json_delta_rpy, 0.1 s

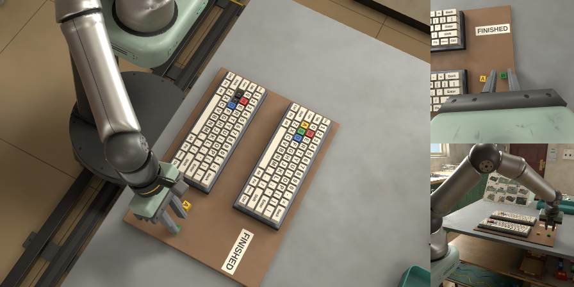R 394 -485 907, 50 0 -87, 0 -100 0, 24. Camera 594 -966 2166, -15 47 -87, 88 46 10

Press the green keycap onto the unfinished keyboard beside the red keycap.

{"arm": {"position": {"x": 0.9, "y": -0.1, "z": -5.2}}}
